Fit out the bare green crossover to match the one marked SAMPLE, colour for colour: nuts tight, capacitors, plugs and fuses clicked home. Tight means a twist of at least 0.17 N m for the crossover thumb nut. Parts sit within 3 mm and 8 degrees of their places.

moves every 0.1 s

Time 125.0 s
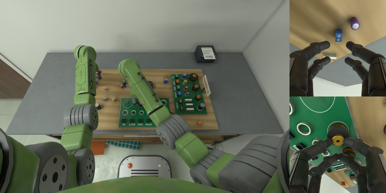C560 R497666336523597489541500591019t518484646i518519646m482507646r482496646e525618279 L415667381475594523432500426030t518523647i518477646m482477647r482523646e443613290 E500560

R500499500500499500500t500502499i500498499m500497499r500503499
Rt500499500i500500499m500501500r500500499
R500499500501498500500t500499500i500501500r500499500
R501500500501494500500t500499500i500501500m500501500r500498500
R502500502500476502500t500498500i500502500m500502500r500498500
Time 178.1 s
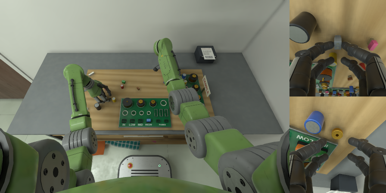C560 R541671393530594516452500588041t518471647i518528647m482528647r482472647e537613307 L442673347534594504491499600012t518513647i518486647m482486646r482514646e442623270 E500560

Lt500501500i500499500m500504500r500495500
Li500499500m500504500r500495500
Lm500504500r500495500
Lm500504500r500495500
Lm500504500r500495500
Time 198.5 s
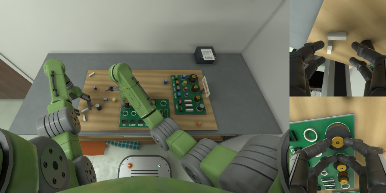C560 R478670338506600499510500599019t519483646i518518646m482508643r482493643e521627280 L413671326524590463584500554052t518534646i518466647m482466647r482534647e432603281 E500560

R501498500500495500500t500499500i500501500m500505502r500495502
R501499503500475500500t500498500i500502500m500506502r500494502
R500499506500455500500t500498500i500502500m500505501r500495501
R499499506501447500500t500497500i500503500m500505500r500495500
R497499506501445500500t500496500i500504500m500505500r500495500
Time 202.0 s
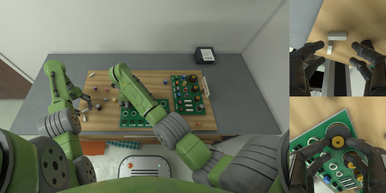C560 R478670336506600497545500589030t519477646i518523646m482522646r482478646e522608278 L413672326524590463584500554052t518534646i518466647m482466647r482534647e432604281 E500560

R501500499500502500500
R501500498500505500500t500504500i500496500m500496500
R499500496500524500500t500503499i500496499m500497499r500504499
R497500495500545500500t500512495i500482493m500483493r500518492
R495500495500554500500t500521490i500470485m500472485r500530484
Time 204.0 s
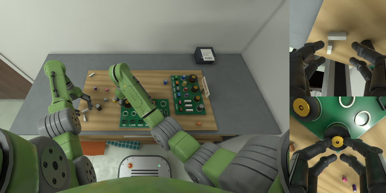C560 R471671342496600505424500435020t518482646i518518646m482512645r482490645e521624279 L413672326524590463584500554052t518534646i518466647m482466647r482534647e432604281 E500560

R508500502500555500500
R509500501500556500500t501506498i499494498m500498499r500502499
R509500499500556500500t501509497i499489496m500492497r500508497
R508500497501555500500t501513495i499483493m500486494r500514494
R508500496501555500500i499483493m500488495
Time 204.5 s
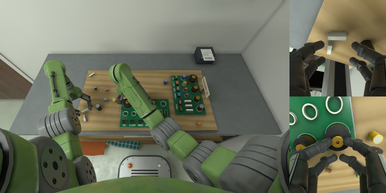C560 R475671342502600506406500533018t518483646i518517646m482508643r482494643e521626279 L413672326524590463584500554052t518534646i518466647m482466647r482534647e432604281 E500560

R507500494500555500500t500511496i499484495m500494498r500506498
R506500493500555500500t500510497i499487496m500497499r500503499
R504500492500556500500t500508498i499488497m500499500r500501500
R503500492500555500500t500507498i499491497m500501500r500499500
R502500492500551500500t500505498i499493498m500503501r500497501
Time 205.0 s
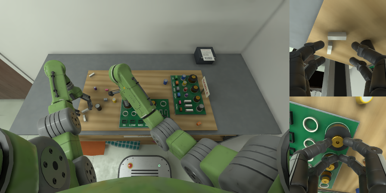C560 R478671339507600501482500598019t518483646i518517646m482508643r482494643e520627280 L413672326524590463584500554052t518534646i518466647m482466647r482534647e432604281 E500560

R501500494500532500500t501504499i499495499m500504502r500495502
R501500497500512500500t501503499i499497499m500505502r500495502
R501500499i499497499m500505502r500495502
Rt500502499i499498499r500496501
Rt500502500i499499500r500498501
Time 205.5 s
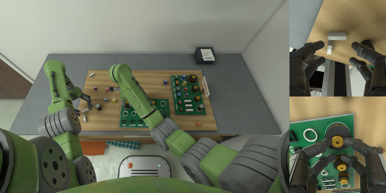C560 R478670338507600499511500599020t519482646i518518646m482514645r482488645e520628280 L413672326524590463584500554052t518534646i518466647m482466647r482534647e432604281 E500560

R501499499500499500500t500501500m500499500r500501500
R501499500500494500500t500499500i500501500r500502499
R500499503500475500500i500501500m500500499r500501499
R500499505500455500500t500498500i500502500m500501500r500499500
R499499506500446500500t500497500i500503500m500503500r500497500
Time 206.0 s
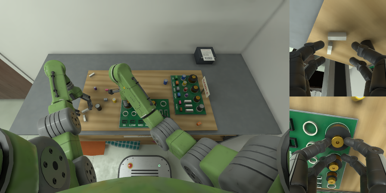C560 R478670339507600501475500597023t518481647i518520647m482514645r482488645e521627280 L413672326524590463584500554052t518534646i518466647m482466647r482534647e432604281 E500560

R497499506500445500500t500496500i500504500m500504500r500495500
R496499505501445500500m500504500
R495499504501445501500i500501500m500505501r500493501
R494499502500445500500m500505501r500494501
R493499501500444500500r500495501
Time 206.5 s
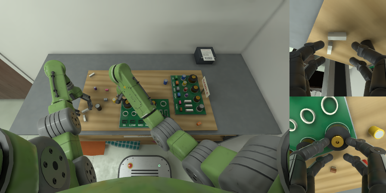C560 R475670342502600506403500526031t518477647i518523647m482520646r482481646e521626280 L413672326524590463584500554052t518534646i518466647m482466647r482534647e432604281 E500560

R493500499500444500500r500497501
R493499498500445500500m500502501r500498501
R494499496500445500500
R495499495500445501500r500499500
R496499493500445501500
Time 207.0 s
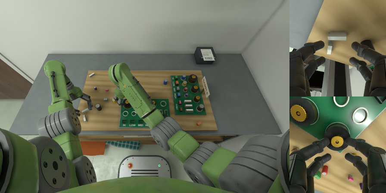C560 R471670341495600504430500429030t518477647i518523646m482523647r482478647e521624279 L413672326524590463584500554052t518534646i518466647m482466647r482534647e432604281 E500560

R497499492500444500500
R498499492500445500500
R500500491500445500500
R502500491500445501500
R503499492500445501500
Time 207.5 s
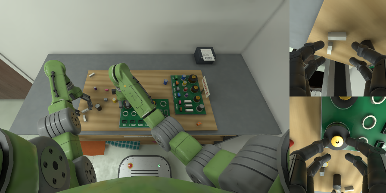C560 R470670337494600498527500404030t518477647i518523646m482523647r482477646e521621279 L413672326524590463584500554052t518534646i518466647m482466647r482534647e432604281 E500560

R505499493500444500500
R507499493500444500500
R508499494500445500500
R508499496500445500500
R508500497500444500500
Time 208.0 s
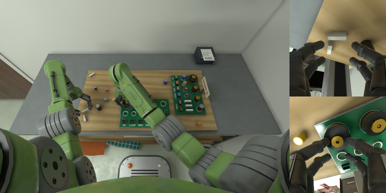C560 R473670334499600493597500476030t518477647i518523646m482523647r482477646e522617278 L413672326524590463584500554052t518534646i518466647m482466647r482534647e432604281 E500560

R508500499500445500500
R508499501500445500500
R508499502500444500500
R508499504500444501500
R506499505500449501500
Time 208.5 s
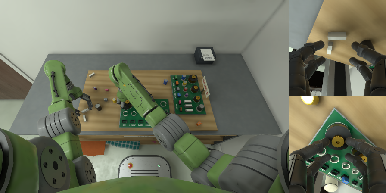C560 R477670335505600495568500573030t518477647i518523646m482523647r482477646e522612278 L413672326524590463584500554052t518534646i518466647m482466647r482534647e432604281 E500560

R504499503500469500500
R502500500500489500500
hold
hold
R501499499500501500500t500503500i500498500m500497500r500502500
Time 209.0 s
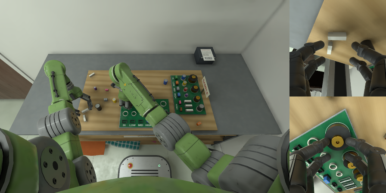C560 R478670336506600497545500589030t518477647i518523646m482523647r482477646e522610278 L413672326524590463584500554052t518534646i518466647m482466647r482534647e432604281 E500560

R501500498500502500500t500505500i500495500m500495500r500504500
Rt500505500m500495500r500504500
R500500498500505500500t500501500i500498500m500499500r500502500
R499500496500525500500t500511496i500484495m500484494r500515495
R497500494500545500500t500520491i500472487m500472486r500527487
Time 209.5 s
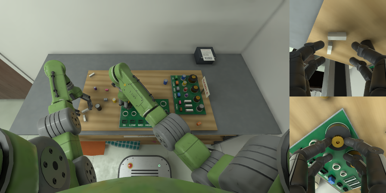C560 R477670336505600496561500580021t518482646i518519646m482516646r482483646e522611278 L413672326524590463584500554052t518534646i518466647m482466647r482534647e432604281 E500560

R495500494500554500500t500522489i500469484m500470484r500529485
R494499495500556500500t500520491i500472487m500484492r500516492
R493499497500556500500t500516494i500477491m500490496r500510496
R493499499500556500500t500514495i500481493m500493498r500507498
R493499500500556500500t500511496i500483494m500495499r500505499
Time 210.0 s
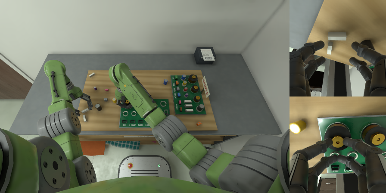C560 R473671334499600493599500488018t518484646i518517646m482505642r482493642e522617278 L413672326524590463584500554052t518534646i518466647m482466647r482534647e432604281 E500560

R494499501500556500500t500509497i500487496m500499500r500502500
R495500503500556500500t500507498i500490497m500502501r500499501
R495500504500555500500t500505498i500493498m500504501r500497501
R497500505500556500500t500504499i500495499m500505502r500495502
R498500506500556500500t500503499i500496499m500505502r500494502
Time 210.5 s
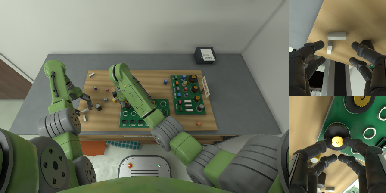C560 R470670337494600497538500407019t518482647i518518646m482509644r482490644e521621279 L413672326524590463584500554052t518534646i518466647m482466647r482534647e432604281 E500560

R500500507500556500500i500497499m500505502
R502500507500556500500t501503499i500498499r500496501
R503500506500556500500m500503501
R505500506500556500500
R506500504501556500500t500504499i499495499m500499500r500501500
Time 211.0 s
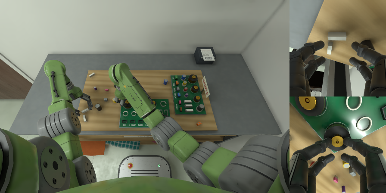C560 R471670341495600504438500422020t518482647i518518646m482514646r482485646e521625279 L413672326524590463584500554052t518534646i518466647m482466647r482534647e432604281 E500560

R507500503501556500500t500506498i499493498m500496498r500504499
R508500502500556501500t500507498i499491498m500494498r500506498
R509500501500556501500i499493498m500496499r500504499
R509500499500556500500t500505498i499494498m500499500r500501499
R508500497500556500500t500504499i499496499m500502501r500497501
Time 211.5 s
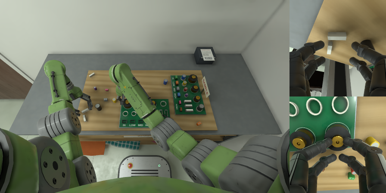C560 R475670343501600507401500516019t518483646i518518646m482509644r482490644e521627280 L413672326524590463584500554052t518534646i518466647m482466647r482534647e432604281 E500560

R508500495500556500500t500503499i499497499m500504501r500496501
R507500494500556500500t501503499i499498499m500504501r500496501
R506501493500556500500t501502499i499498499m500504501r500497501
R505501492500556500500i499497500m500502501
R503500492500556500500t500505499i499493498m500497499r500503499
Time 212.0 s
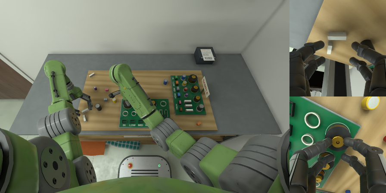C560 R478671340506600502466500594020t518482646i518519646m482514646r482485646e521628280 L413672326524590463584500554052t518534646i518466647m482466647r482534647e432604281 E500560

R502500492500553500500t500509497i499488496m500492497r500508497
R502500494500533499500i499487496m500491496r500509497
R501500498500511499500t500507497i499489496m500495498r500504498
R501500499t500505499i499492498m500501501r500498501
Rt500504499i499494499m500504502r500496502
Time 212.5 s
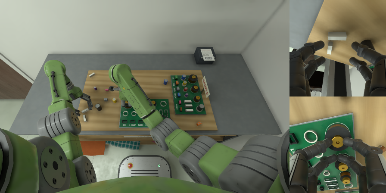C560 R478670338507600499516500599019t518483646i518518646m482507643r482491643e520629280 L413672326524590463584500554052t518534646i518466647m482466647r482534647e432604281 E500560

Rt500503499i499496499r500497501
Rt500501500i500498500m500500499r500501500
R502499500500495500500t500500499i500500499m500498499r500502499
R501499502500475500500t500499500i500501500m500499499r500501499
R501499505500455500500t500498499i500502499m500501499r500499499
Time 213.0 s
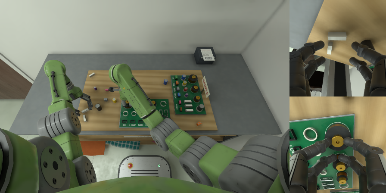C560 R478670338507600500500500600022t518482646i518519646m482508643r482491644e520628280 L413672326524590463584500554052t518534646i518466647m482466647r482534647e432604281 E500560

R499499506500447500500t500497500i500502500m500502500r500497500
R498499506500446500500t500496500i500504500m500504500r500496500
R496499505500445500500
R495499505500445500500i500502500m500508501r500493501
R494499503500445501500m500508502r500493502
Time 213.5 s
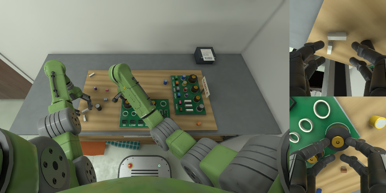C560 R476670342504600505414501551030t518477646i518523646m482513643r482486644e520627280 L413672326524590463584500554052t518534646i518466647m482466647r482534647e432604281 E500560

R494499501500445501500m500508502r500493502
R493499500501445500500m500506502r500495502
R493499498501446500500
R494499496500446500500m500503501r500498501
R494499495500445500500
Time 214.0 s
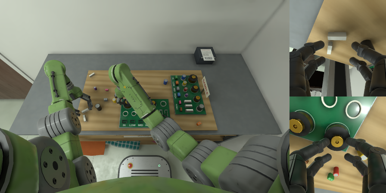C560 R472670342497600506412500452030t518477646i518523646m482522646r482478646e521626279 L413672326524590463584500554052t518534646i518466647m482466647r482534647e432604281 E500560

R495500494500445500500r500499500
R497499493500446500500r500499500
R498499492500445500500
R499500491500445501500
R501499492500445501500
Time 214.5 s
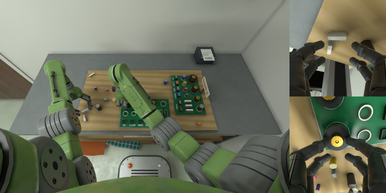C560 R469670338493600500498500400030t518477646i518523646m482523646r482477646e521624279 L413672326524590463584500554052t518534646i518466647m482466647r482534647e432604281 E500560

R503499492500446500500
R505499492500445500500
R506499493500445500500
R507500494500446500500
R507499495500446500500
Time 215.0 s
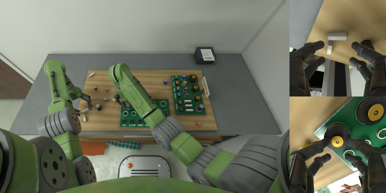C560 R472670335496600494585500447030t518477646i518523646m482523646r482477646e522620278 L413672326524590463584500554052t518534646i518466647m482466647r482534647e432604281 E500560

R508499496500445500500
R508499498500445500500
R509500500500445500500
R508499502500445500500
R508499503500445500500
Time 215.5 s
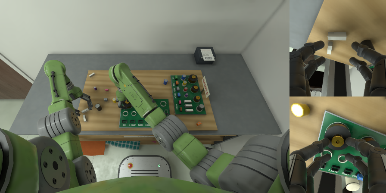C560 R476670335503600494588500547030t518477646i518523646m482523646r482477646e522615278 L413672326524590463584500554052t518534646i518466647m482466647r482534647e432604281 E500560

R507500503500449500500
R504499502500469500500
R502499500500489500500
hold
hold
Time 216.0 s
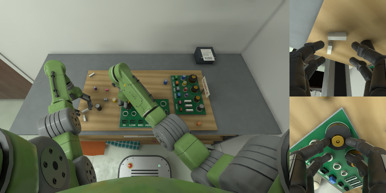C560 R478670336506600496555500583030t518477646i518523646m482523646r482477646e522612278 L413672326524590463584500554052t518534646i518466647m482466647r482534647e432604281 E500560

R500500499500502500500t500502500i500498500m500498500r500502500
Rt500504500i500496500m500496500r500505500
R501499499500502500500t500504500
R501499499500502501500t500504500i500496500m500496500r500505500
R501500499500502501500t500504500i500496500m500496500r500505500
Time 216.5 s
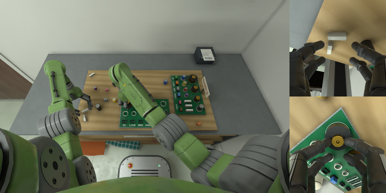C560 R477670336505600496558500582023t518481646i518520646m482519646r482482646e522613278 L413672326524590463584500554052t518534646i518466647m482466647r482534647e432604281 E500560

R501500499501502500500t500504500i500501500m500496500r500505500
R501500499500502500500t500499500m500496500r500505500
R501500499500502500500m500496500r500505500
R501500499500502500500m500496500r500505500
R501500499500502500500m500496500r500505500
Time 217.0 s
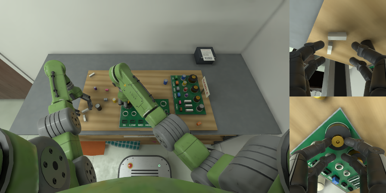C560 R477670336505600496561500579024t518481647i518521646m482513646r482489647e522613278 L413672326524590463584500554052t518534646i518466647m482466647r482534647e432604281 E500560

Rm500496500r500505500
R501499499500502500500m500496500r500505500
Rm500496500r500504500
R500500499500502500500m500496500
Rm500495500
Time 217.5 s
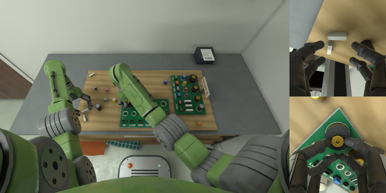C560 R477670336505600495564500577024t518481647i518521646m482508647r482494647e522613278 L413672326524590463584500554052t518534646i518466647m482466647r482534647e432604281 E500560

Rt500503499i500497499m500496498r500505498
Rt500508497i500490497m500490495r500512494
Rt500512496i500484495m500485492r500518491
Rt500514495i500480492m500480489r500522488
R501500499501501500500t500523489i500467483m500468478r500533477
R501501499501502500500t500530483i500459474m500460468r500541466
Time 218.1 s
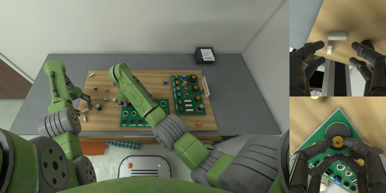C560 R477671335505600496564500576018t518484646i518518645m482506646r482496646e522613278 L413672326524590463584500554052t518534646i518466647m482466647r482534647e432604281 E500560

R501501499500504500500i500459474m500460468
R500501498500509500500t500530483i500459474m500460469r500541466
R498501497500528500500
R496501496500547500500
R494501496500556500500
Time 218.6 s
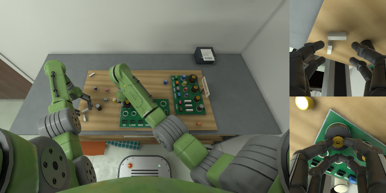C560 R476671335503600494590500544016t518485645i518517645m482506645r482497646e522615278 L413672326524590463584500554052t518534646i518466647m482466647r482534647e432604281 E500560

R493501498500558500500
R493501499499557500500
R493501501499557500500
R494501502500558500500
R495501503500558500500
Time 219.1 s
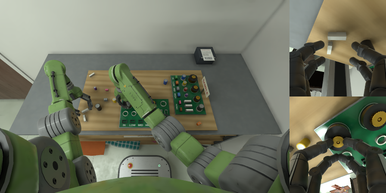C560 R471671335496600495581500442016t517485645i518517645m482506645r482497646e521620279 L413672326524590463584500554052t518534646i518466647m482466647r482534647e432604281 E500560

R496501505499558500500
R497501506499558500500
R499501506500557500500
R501501506500556500500
R501501505500547501500
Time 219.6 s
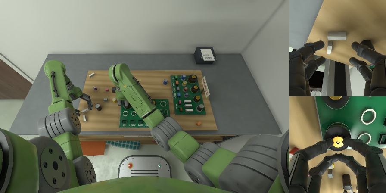C560 R470671339494600501488500401016t517485645i518517645m482506645r482497646e521624279 L413672326524590463584500554052t518534646i518466647m482466647r482534647e432604281 E500560

R502501503500537501500
R502501502500530500500
R502501501500524500500
R501501500500514500500
hold
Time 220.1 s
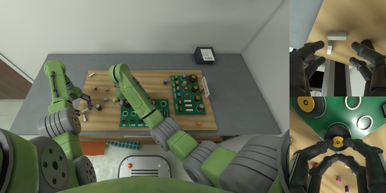C560 R470671341495600504441501419016t517485645i518517645m482506645r482497646e520625280 L413672326524590463584500554052t518534646i518466647m482466647r482534647e432604281 E500560

hold
R501501500500513501500
R503501501500525501500
R503501501500526501500
R502501500500522500500t502529484i499459474
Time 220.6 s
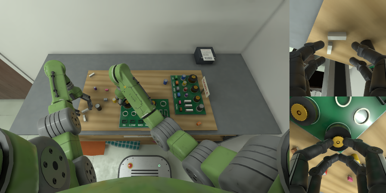C560 R471671342496600506421500438016t517485645i518517645m482506645r482497646e520626280 L413672326524590463584500554052t518534646i518466647m482466647r482534647e432604281 E500560

R502501499500513500500i499459474
Ri499459474
Ri499459474
Ri499459474
R501501498500503501500t500529483i499459474
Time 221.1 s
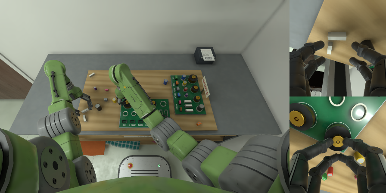C560 R472671342497600506415501447016t519485645i518517645m482506645r482497646e521626280 L413672326524590463584500554052t518534646i518466647m482466647r482534647e432604281 E500560

R502501499500515501500i499459474
R503501500499524500500
R502501499499518500500
hold
hold
